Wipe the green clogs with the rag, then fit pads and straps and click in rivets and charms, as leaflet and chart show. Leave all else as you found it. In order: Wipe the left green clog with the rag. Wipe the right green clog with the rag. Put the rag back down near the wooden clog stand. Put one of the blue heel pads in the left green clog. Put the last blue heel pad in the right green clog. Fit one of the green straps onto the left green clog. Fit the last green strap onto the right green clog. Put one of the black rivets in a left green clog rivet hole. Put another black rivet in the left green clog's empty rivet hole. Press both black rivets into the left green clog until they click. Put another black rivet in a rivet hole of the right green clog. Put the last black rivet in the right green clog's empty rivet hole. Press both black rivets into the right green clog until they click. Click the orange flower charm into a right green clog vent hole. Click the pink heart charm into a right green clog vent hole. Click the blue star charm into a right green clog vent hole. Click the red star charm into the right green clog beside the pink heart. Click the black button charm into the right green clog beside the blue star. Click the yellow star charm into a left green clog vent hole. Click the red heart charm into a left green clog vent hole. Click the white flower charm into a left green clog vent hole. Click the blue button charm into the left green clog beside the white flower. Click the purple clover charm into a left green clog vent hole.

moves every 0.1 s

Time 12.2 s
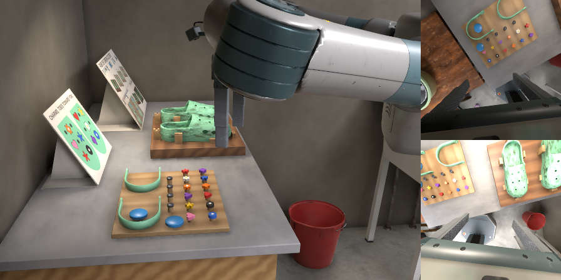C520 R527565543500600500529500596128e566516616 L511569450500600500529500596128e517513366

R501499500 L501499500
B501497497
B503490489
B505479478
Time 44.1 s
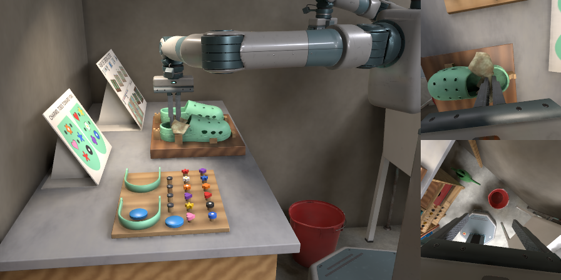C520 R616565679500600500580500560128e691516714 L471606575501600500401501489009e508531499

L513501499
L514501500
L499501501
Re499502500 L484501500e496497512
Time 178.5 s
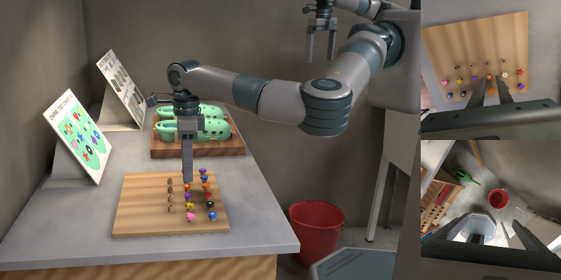C520 R616565678500600500580500560128e691516714 L486612489501600500489500599030e558551444

hold
hold
hold
L500505500500501501500
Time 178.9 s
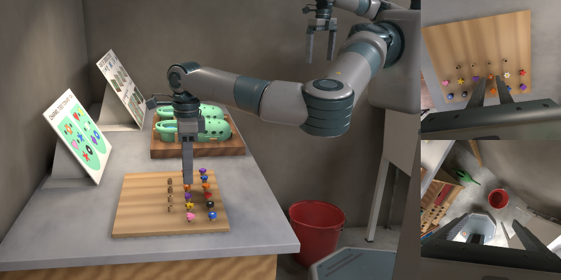C520 R615565679500600500580500560128e690516714 L486613488501600500489500599030e558551444

L499511501
L500514501
L500513501
L501508500
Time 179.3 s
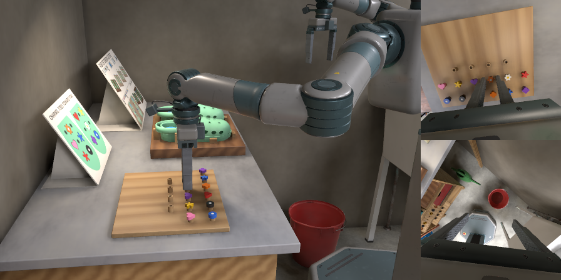C520 R615565678500600500580500560128e690516714 L486617488500600500490500599030e558551444

hold
hold
hold
L501499500500500500470
hold
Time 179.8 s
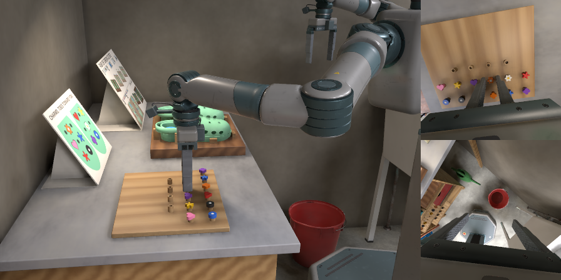C520 R615565678500600500580500560128e690516714 L486618488500600500490500599019e558551444

hold
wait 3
L502497500
L502490501e499502501
L502482504500500501500
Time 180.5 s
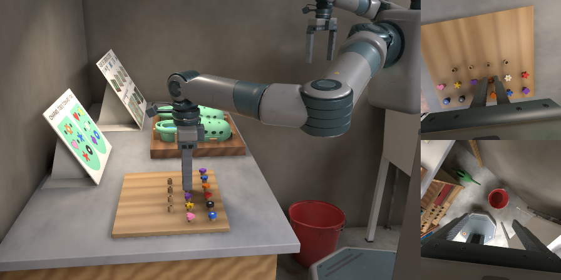C520 R615565678500600500580500560128e690516714 L486618489500600500490500599020e558551444

L502474516500500502500
L503470529500500503500
L505468544500501504500e481494510
L506467553500501505500e477494513
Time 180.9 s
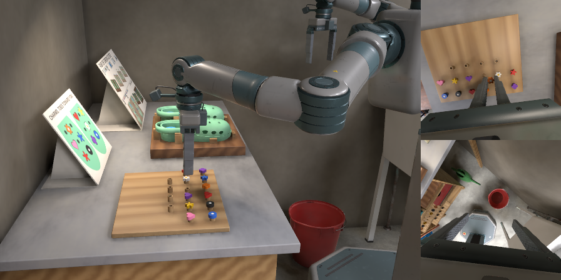C520 R616565678500600500580500560128e690516714 L486609497497600500490500599020e555550445

L507468559500500506500e472493517
L507469561500500507500e469488519
L507472563500500507500e466487522
L507473564500500508500e463485526
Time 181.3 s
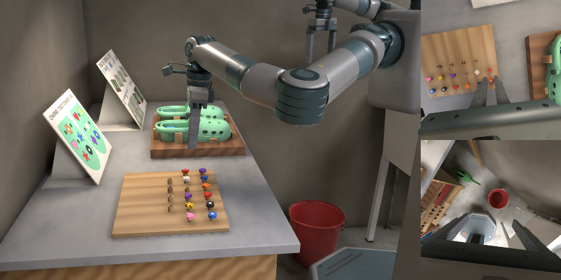C520 R615565678500600500580500560128e690516714 L488598517489599499490500600020e546547451

L507475565500500508500e460481531
L507476565500500508500e459480535
L508478566500501508500
L508480566500501508500
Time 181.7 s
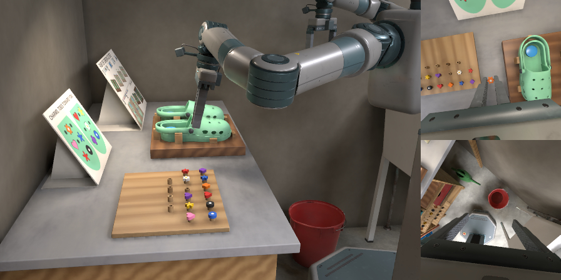C520 R615565679500600500580500560128e690516714 L490590539479598498490500600020e532540462

L508483567500501507500
L507486567500500507500
L507492565500500506500
L507498561500500506500
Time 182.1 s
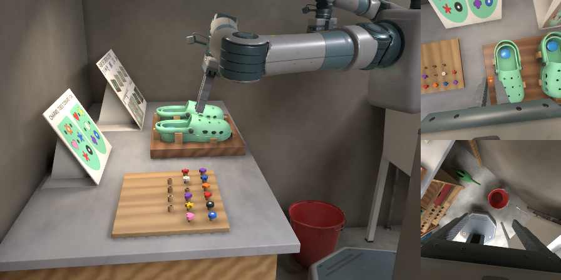C520 R615565679500600500580500560128e690516714 L492586562471596497490500600020e518530480

L506504550501501504500
L505507537501501503500
L503506521
L503503509
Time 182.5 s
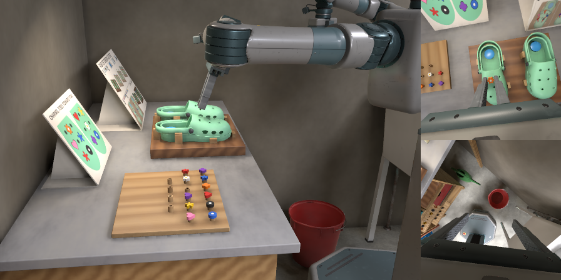C520 R615565679500600500580500560128e690516714 L493588576467594497491500600020e511526493

hold
hold
hold
L500505500
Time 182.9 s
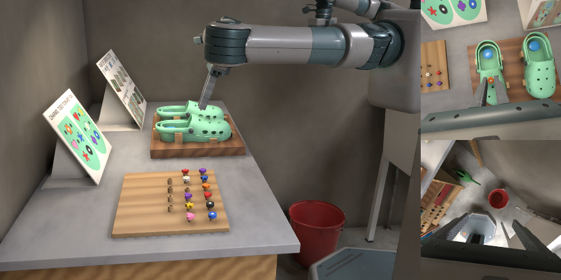C520 R615565678500600500580500560128e690516714 L493588577467594498491499600020e511526494

L500512500500499500500
L499516499
L499515499
L498511499
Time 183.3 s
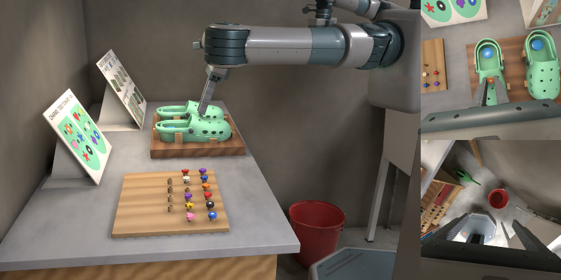C520 R615565679500600500580500560128e690516714 L492593577467594497490499600020e511527494

L498509499
L498509500
L498508500
L498508499
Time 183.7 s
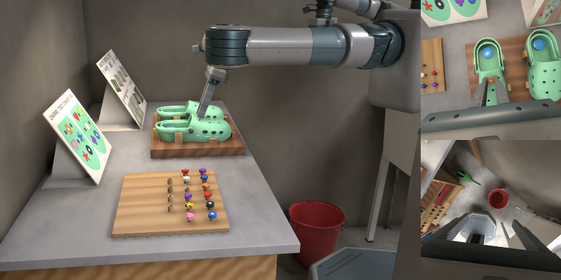C520 R616565678500600500580500560128e690516714 L492595577467594498490499600020e511527494

L498508499
hold
hold
L500502499
L502497499
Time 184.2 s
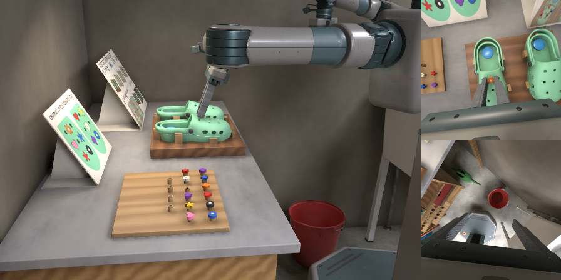C520 R616565679500600500580500560128e690516714 L492595577467594497490499600020e511527494

hold
L502496499
hold
hold
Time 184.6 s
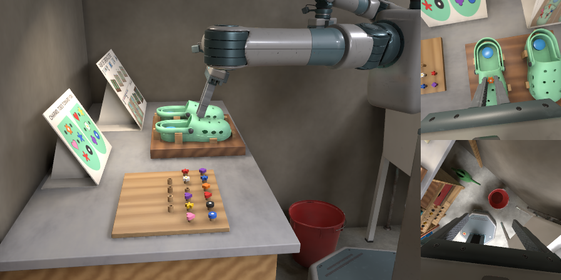C520 R615565679500600500580500560128e690516714 L492595577467594498490499600020e511528494

hold
hold
hold
L502498500500500501510
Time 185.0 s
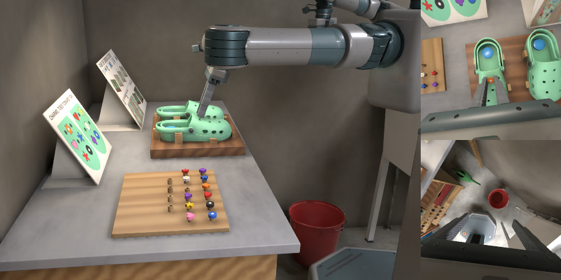C520 R615565679500600500580500560128e690516714 L492595577467594497490499600021e511527494

hold
hold
L501499500
L501498499
L503492496500500499500
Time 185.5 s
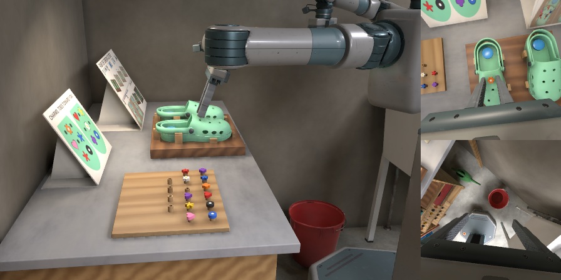C520 R615565679500600500580500560128e690516714 L492595577467594498490499600030e511527494

L505485489
L504481474500500498500
L502482458500500498500
L500488443500500497500
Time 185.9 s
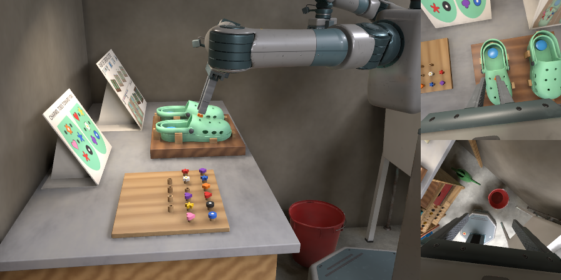C520 R616565679500600500580500560128e690516714 L493590570468595498490499600030e514529486

L500493436500500496500
L500499433500499495500e539526446
L500502433500499495500e541530451
L499505434500499495500
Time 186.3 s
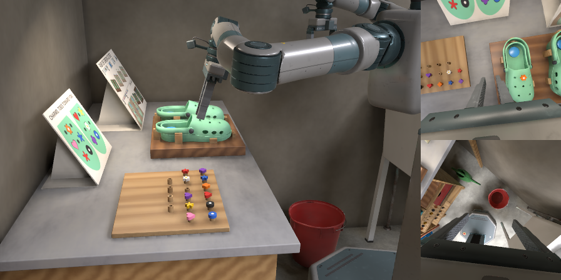C520 R616565678500600500580500560128e690516714 L492589548473596498490499599030e527537467

L499506434500500495500
L500508433500500495500
L500509433500500495500
L500510434500499494500e544508467
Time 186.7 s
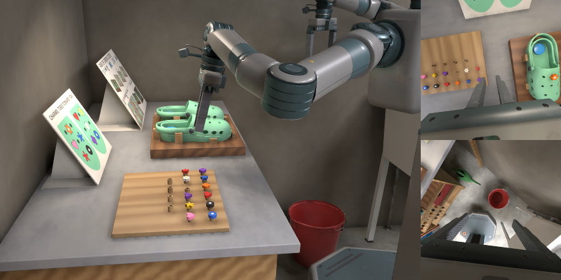C520 R616565678500600500580500560128e691516714 L492591525479598499490499599030e544546452

L500511434499500494500
L499512434499500494500e539493474
L499512434499500495500e536493478
L499513434500499495500e534495481
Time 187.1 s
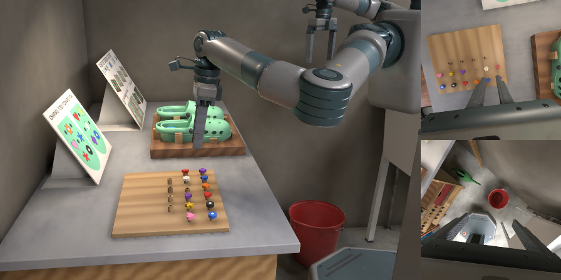C520 R615565678500600500580500560128e690516714 L491596503487599499490499600030e558546443

L500514435500499495500e530500485
L499515435500499495500e528502487
L499517435500500495500e523501490
L499518435500500496500e520502492
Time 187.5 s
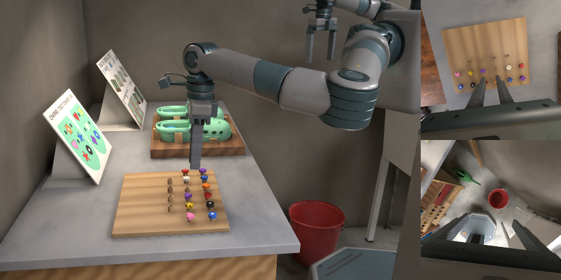C520 R615565678500600500580500560128e690516714 L490601481493600500489499599030e568546438

L500519436500500496500e516502494
L500520440499500496500e512503496
L500521445499500497500e509502497
L500519456499500498500e506502498
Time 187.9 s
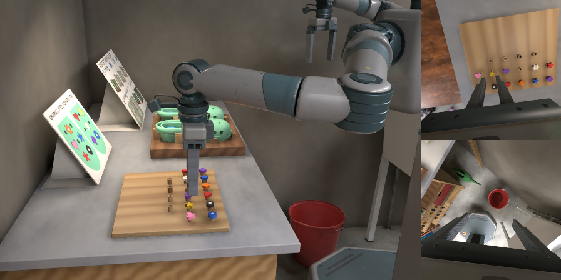C520 R616565678500600500580500560128e690516714 L490608460499600501490499599030e573547437

L500515466e503502499
L501509480
hold
hold
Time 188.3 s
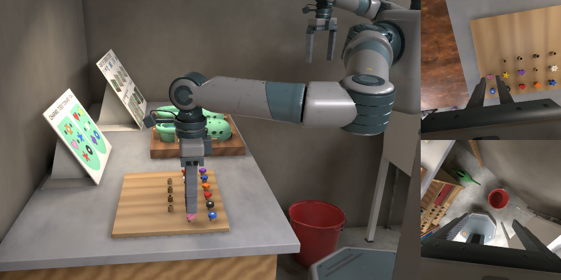C520 R615565678500600500580500560128e690516714 L490613451500600500490500599030e574548436

L501499499
hold
hold
L500505500500499499500
L500511500
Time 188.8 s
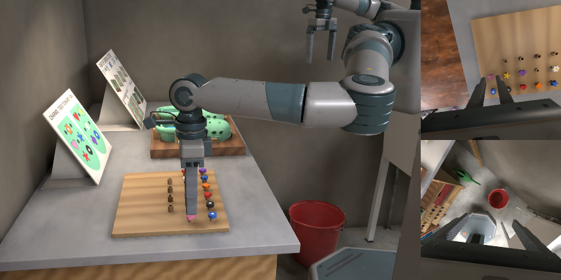C520 R616565678500600500580500560128e690516714 L490614451500600500489500599030e574548436

L500514500
L501513500
L501507500500500500500
L501503500
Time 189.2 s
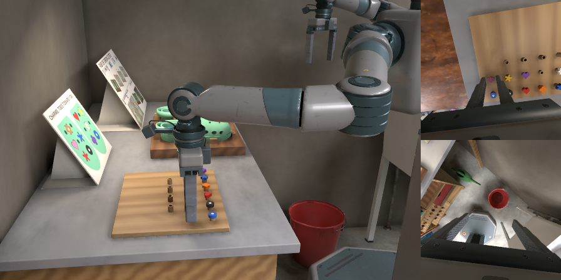C520 R615565678500600500580500560128e690516714 L490618451501600500489500599030e573548437

hold
hold
hold
L501498500500500500470
hold
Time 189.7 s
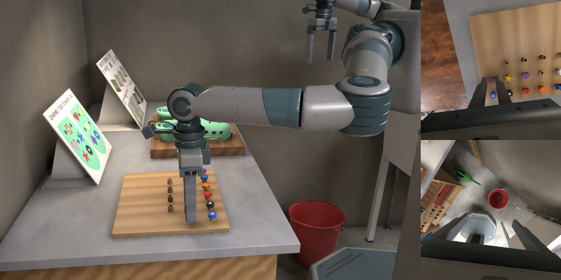C520 R615565678500600500580500560128e690516714 L489618451501600500489500599020e573548437

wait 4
L501498500
L501491502e501500500
L502483505e500499500
L503477518501500501500
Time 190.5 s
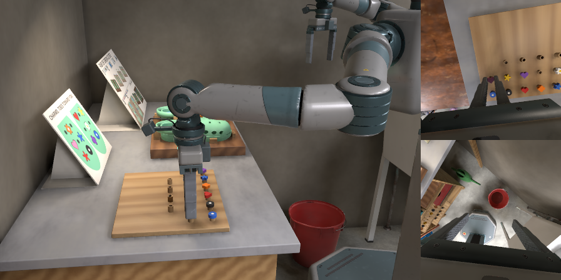C520 R615565678500600500580500560128e690516714 L490616452501600500488500599020e573548437

L504474532503500502500
L506473547504500503500e497499501
L507473557505500503500e496503502
L508474564506500503500e493503503
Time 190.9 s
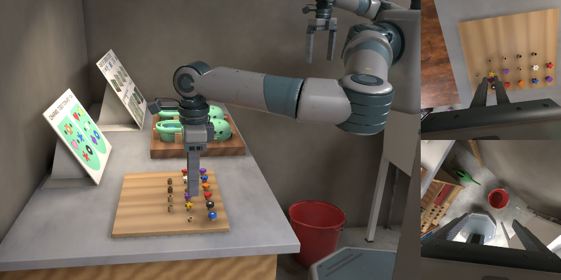C520 R616565679500600500580500560128e690516714 L491607465498600503489497599020e573548437

L507476566507500504500e491504504
L507477567507501504500e488504505
L508478568508501505500e487505506
L508480569508501505500e485506507
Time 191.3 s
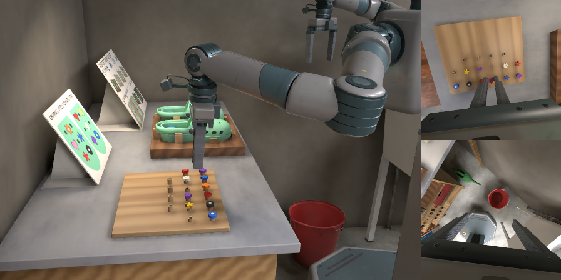C520 R615565678500600500580500560128e690516714 L493600488493599510489489599020e569549438

L508481570509500505500e481503509
L508483570509500504500e479504510
L508484570509500504500e476503512
L508485570508501505500e473501514
